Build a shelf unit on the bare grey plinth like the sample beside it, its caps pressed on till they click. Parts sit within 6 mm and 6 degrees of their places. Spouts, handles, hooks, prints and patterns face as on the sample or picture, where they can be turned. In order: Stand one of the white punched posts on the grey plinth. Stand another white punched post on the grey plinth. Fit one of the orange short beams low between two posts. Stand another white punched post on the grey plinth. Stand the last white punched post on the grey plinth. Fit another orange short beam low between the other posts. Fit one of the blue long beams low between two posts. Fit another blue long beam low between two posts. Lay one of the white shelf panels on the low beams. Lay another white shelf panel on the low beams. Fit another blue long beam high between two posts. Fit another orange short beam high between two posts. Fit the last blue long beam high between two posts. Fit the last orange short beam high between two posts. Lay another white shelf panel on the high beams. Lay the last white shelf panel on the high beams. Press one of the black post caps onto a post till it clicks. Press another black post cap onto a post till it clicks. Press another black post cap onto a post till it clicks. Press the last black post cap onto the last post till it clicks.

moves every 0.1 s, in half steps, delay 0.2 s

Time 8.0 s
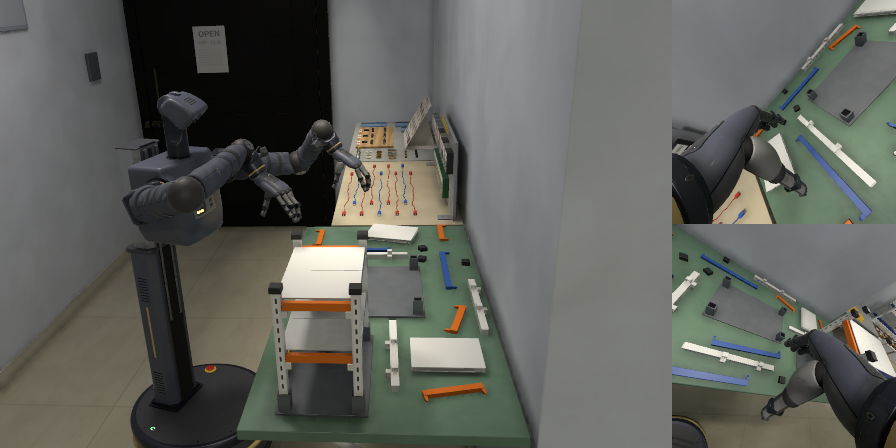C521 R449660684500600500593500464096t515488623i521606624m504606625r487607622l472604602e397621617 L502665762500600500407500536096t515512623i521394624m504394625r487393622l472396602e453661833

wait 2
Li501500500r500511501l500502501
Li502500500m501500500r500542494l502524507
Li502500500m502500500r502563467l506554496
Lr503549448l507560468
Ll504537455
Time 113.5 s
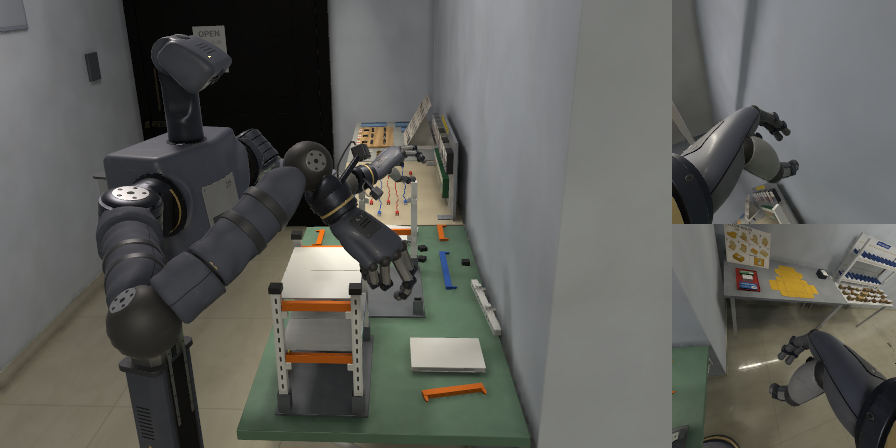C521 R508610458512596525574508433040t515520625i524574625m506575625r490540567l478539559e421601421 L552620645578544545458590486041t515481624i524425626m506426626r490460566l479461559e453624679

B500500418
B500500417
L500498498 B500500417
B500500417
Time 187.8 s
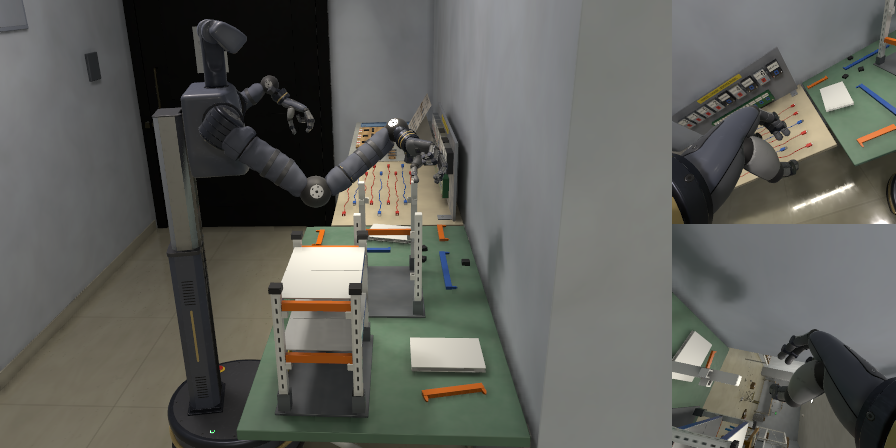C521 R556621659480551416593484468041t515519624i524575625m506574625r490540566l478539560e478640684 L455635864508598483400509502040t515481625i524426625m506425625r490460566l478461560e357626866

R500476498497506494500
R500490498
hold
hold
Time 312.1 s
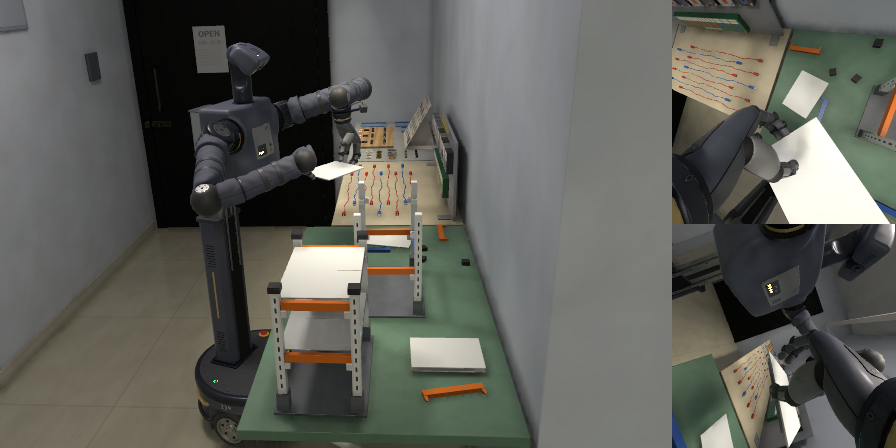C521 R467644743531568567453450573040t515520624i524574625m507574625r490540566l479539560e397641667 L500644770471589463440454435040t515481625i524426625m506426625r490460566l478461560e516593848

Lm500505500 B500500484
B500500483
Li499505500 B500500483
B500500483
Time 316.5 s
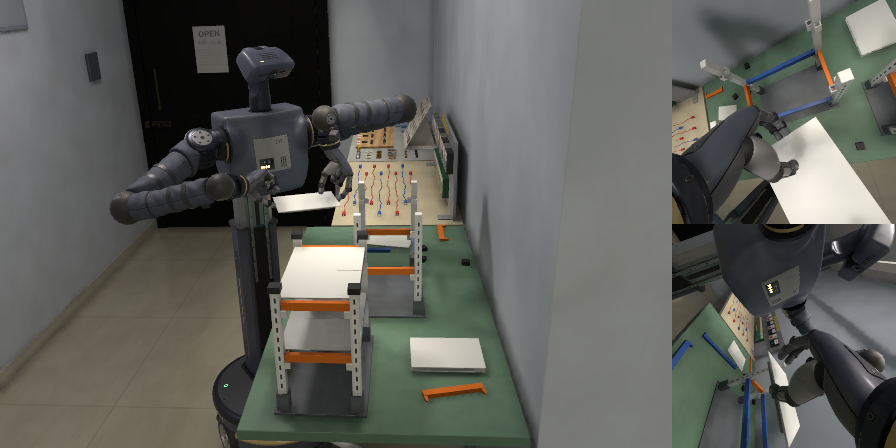C521 R445643677564568536504450586040t516520624i524574625m507574625r490540566l479539560e343641656 L487643681456589487413454482041t515481625i524425625m506425626r490460566l478461560e545593734

R509502503 L500502498m500506498
R515506506 L506504501e506496509
R524512510502502498500 L515510504498502502500e509492517
R535518515502506498500 L526514500498506502500m501505499e512492522
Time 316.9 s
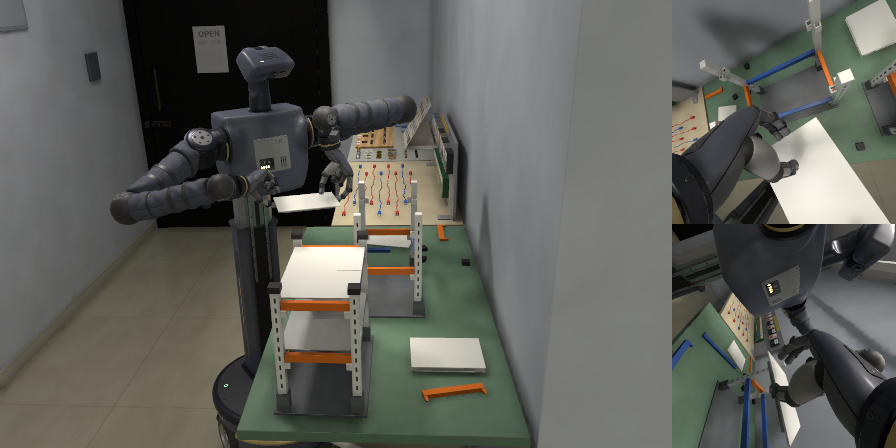C521 R446644677564567536504450586040t516520624i524574625m507574625r490540566l479539560e344642656 L489644680456589487413454482040t515481625i524426625m506426625r490460566l478461560e546593735

R543520517500510498500t494501500 L534518497500510502500
R547520517500510498500 L538520494500512502500m500505499
R547520517500510498500 L539520494498514502500
R549520516500512498500 L542520495498514502500
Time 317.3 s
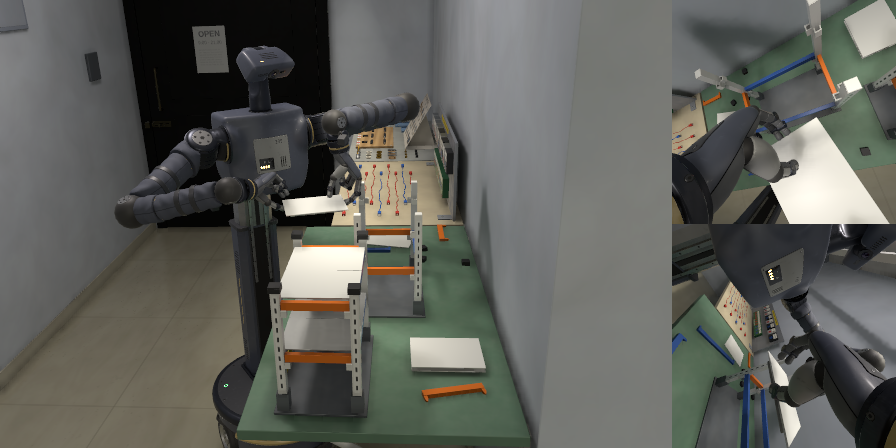C521 R455649680567567532510449585041t516518625i524574625m507574625r490540566l479539560e348645655 L497649680454589491412454488040t515481625i524426625m507426625r490460566l478461560e550594740

R553522516500512498500 L544522495498512502500
R557524515500510500500e537516490 L546524495500512500500i499505500
R561524513500510500500e543514489 L550524494500510500500
R562524510500508498500t494503499e547518490 L552524494498510502500
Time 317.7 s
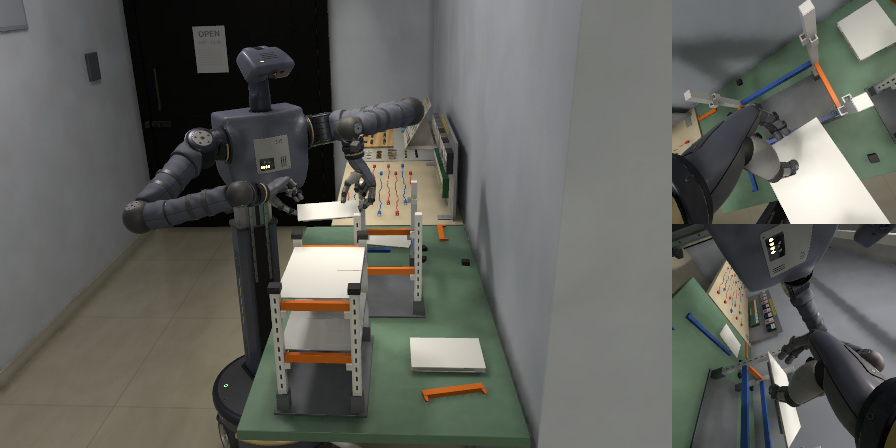C521 R464653682569568527517449584041t516518625i524574625m507574625r490540566l479539560e353649654 L506653679454588494412453495040t515481625i524426625m507426625r490460566l478461560e554598745

R564524510499508496500 L554526495498510502500
R566526510498508498500t494503499 L556526497500508500500i500505499
R566526508498506498500 L556526497500508500500
R568526507500506498500 L556528495498508502500m499504500
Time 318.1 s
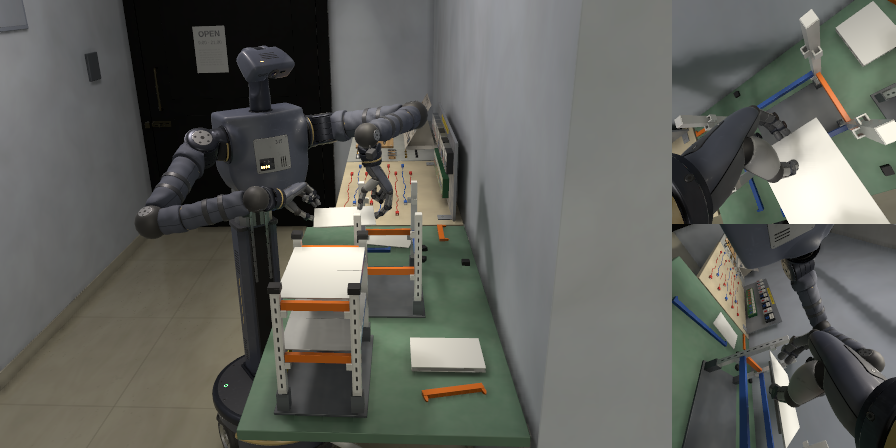C521 R479659684570568522523450583040t516519624i524574625m507574625r490540566l479539560e363652652 L521659678453588497411453501040t515481625i524426626m507426625r490460566l478461560e557602751

R568528505500506498500 L558530493498506502500i499504499
R569528499500506498500t493503500e559514499 L559530490500506500500
R568530493500506498500e557512499 L556530485500506500500m500505499
R563528486498504498500 L551530480
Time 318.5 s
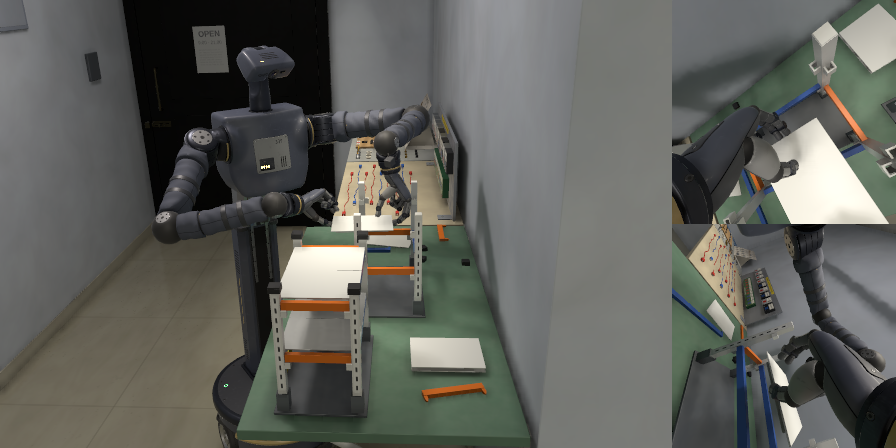C521 R491665684571568519526449582040t516519624i524574625m507574625r490540566l479539560e375656652 L533665677453588499412453505040t515481625i523426625m506425626r490460566l478461560e559607755

R556528481 L545532477500504502500
R549528478 L539530476
R541528477t494502499 L529528477498502500500
R530528483 L519526481m500505498
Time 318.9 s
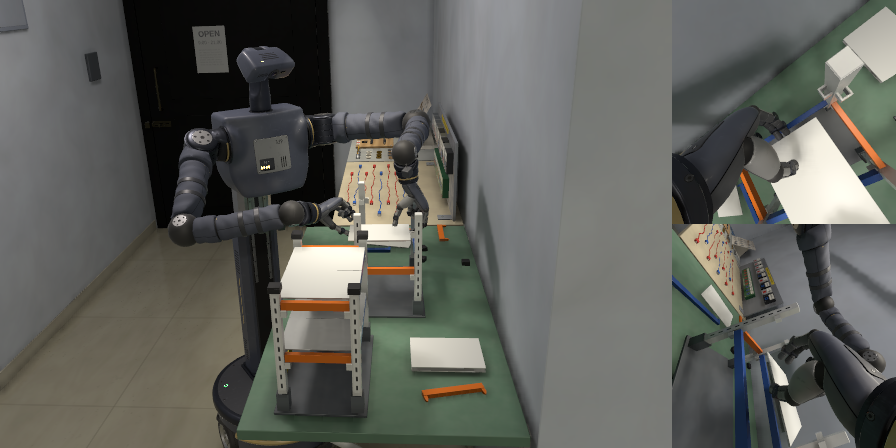C521 R502671681571568517528450582040t516520625i524574625m507574625r490540566l479539560e385659653 L544671672453588501412453507040t515481625i523426625m506425626r490460566l478461560e559610753

R519522491 L508524489
R510516496 L499518494i500504500
R506508499500500498500 L496510499
hold
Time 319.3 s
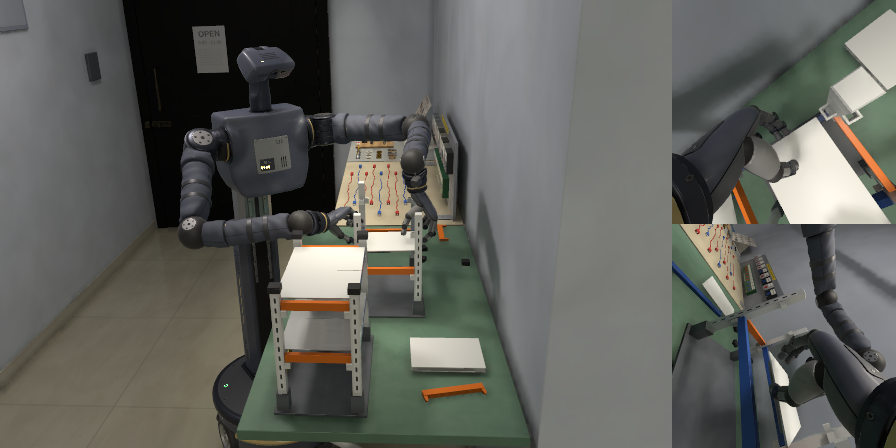C521 R506676678571568517528450582040t516520624i524574625m507574625r490540566l479539560e389662655 L548676669453588500412453507040t515481625i523426625m506426625r490460566l478461560e559613752

hold
Li500505499
Rt494501500
R504500497500500498500 L493502497
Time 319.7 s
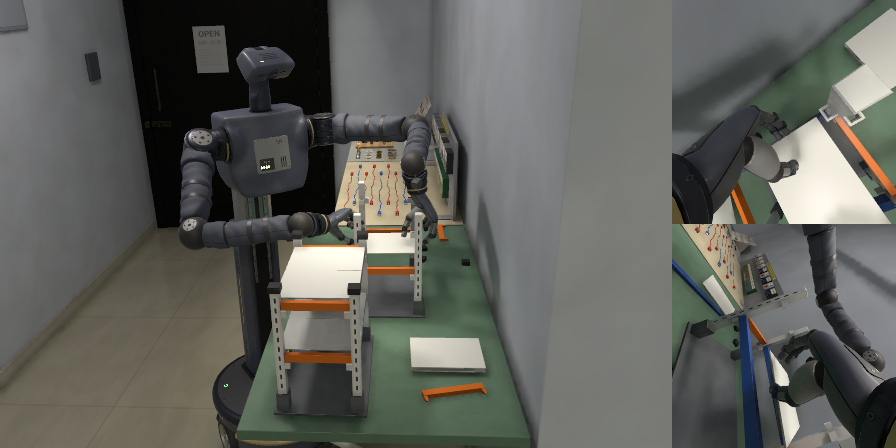C521 R506677678572568517528450582040t516520624i524574625m507574625r490540566l479539560e389662655 L548677669453588500412453507040t515481625i524426626m506426625r490460566l478461560e559613752

R503502493 L493504493
R502506489 L492508487
R502510486t494503499 L491512483m500504500
R501514484 L491516479500502502500
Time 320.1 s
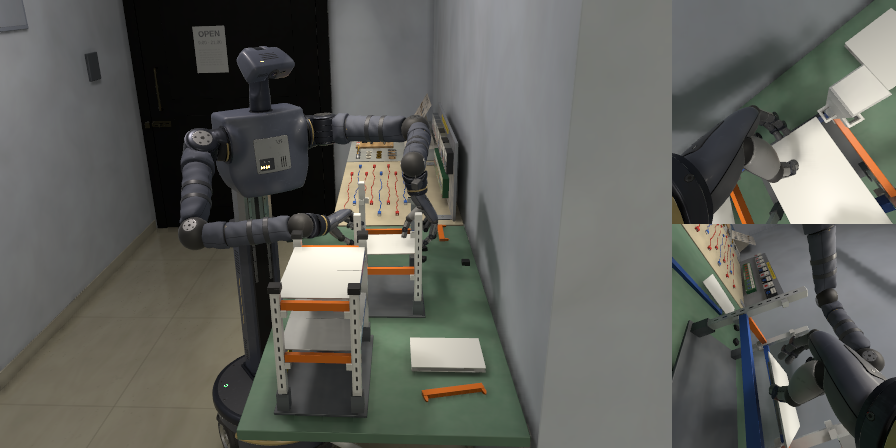C521 R506678677572568517528450582042t515518625i524574625m507574625r490540566l479539560e389662655 L548678668453588500412453507040t515481625i524426625m506426625r490460566l478461560e558614750

R501516484500500500500t494503499 L491518481
R502518488 L492518485
R503518493e502500502 L493518493
R504514499498500498500e502502502 L493516497
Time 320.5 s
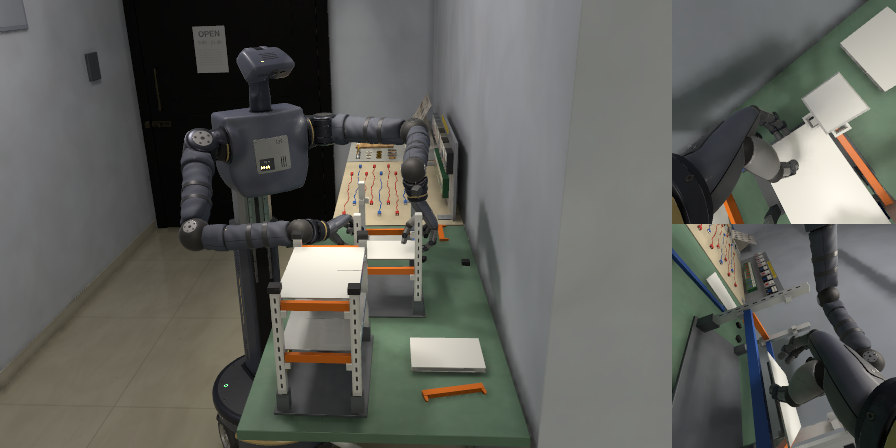C521 R506681673571568517529449581041t515519624i524574625m507574625r490540566l479539560e389664656 L547682665453588500412453507040t515481625i524426625m506425626r490460566l478461560e557616747

R504510501t495503499e503504504 L494512499i499504499m500505499
R504506501
hold
hold
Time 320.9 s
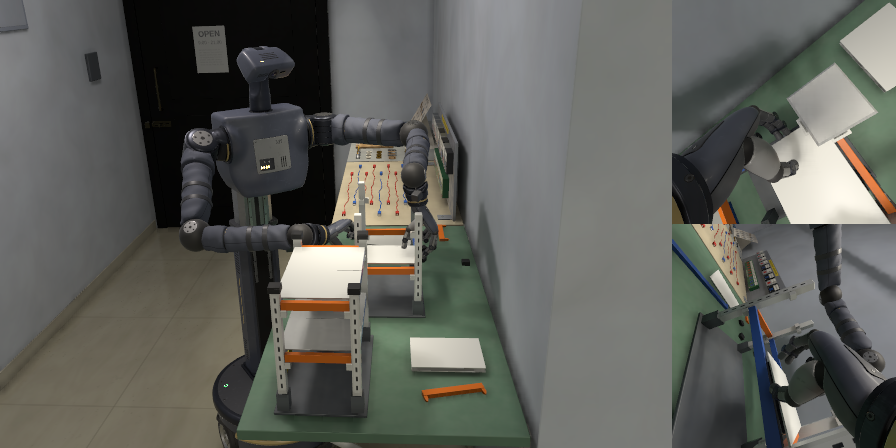C521 R506684673572568516529450582039t515520624i524574625m507574625r490540566l479539560e389664656 L547684664453588500412453507040t515481625i524426625m507425626r490460566l478461560e556617746

R500502502t495501500 L496504501
R498504502 L498506500
R498504500t495500500 L500504500m499505498
R498504500 L500502498i500503500
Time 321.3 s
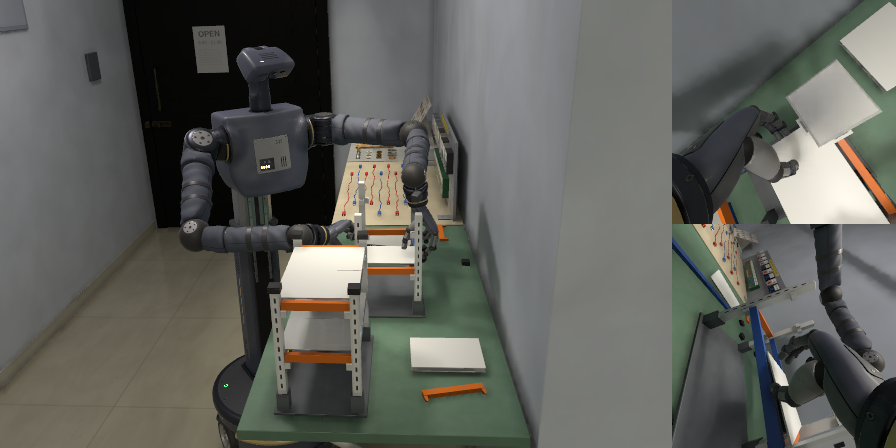C521 R505685673572568516529450582039t514521624i524574625m507574625r490540566l479539560e389664656 L548685664453588500412453507039t515481625i523427625m506427625r490460566l478461560e556617746

R496502501t497499500 L502500498m500503499
R494500501t498499500 L504498497
R492492499t499499500 L506492499i500501501m500501500
R490488502t501500500 L508488501i500498501m500498501
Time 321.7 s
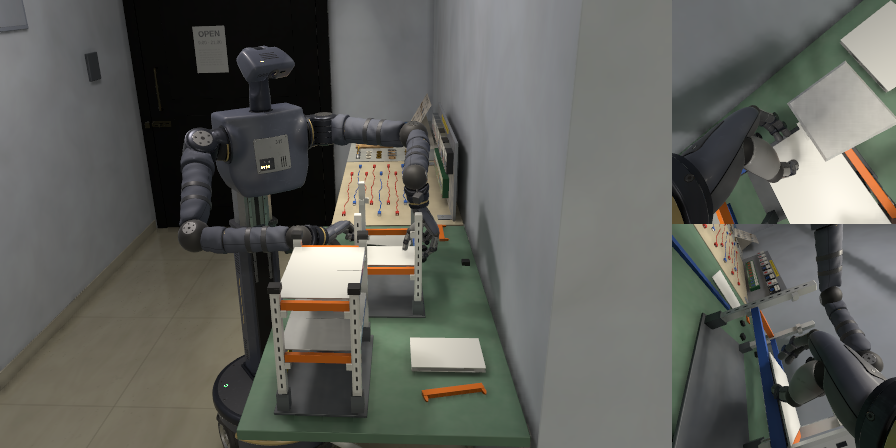C521 R504685673572568516529450582040t512520624i524574625m507574625r490540566l479539560e388665657 L549685664452588500412452508037t515481625i523429625m506430624r490460566l478461560e556618746

R492490501 L506490501i500497500m500496501
Rt503500500
L502498500
R500500500
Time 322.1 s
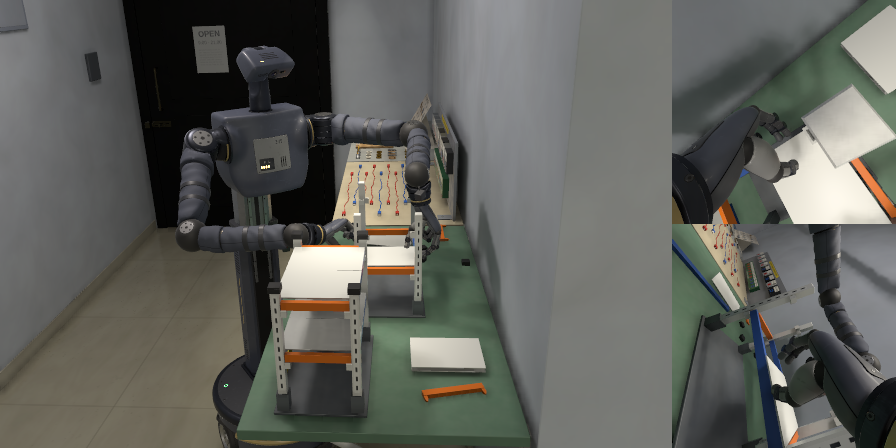C521 R503683673572568516528450582040t514520624i524574625m507574625r490540566l479539560e387664656 L549683664452588500412452508040t515481625i523426625m506426625r490460566l478461560e556617746

hold
R500496502 L500498500
R500492502 L500492500
R500484502 L502480500
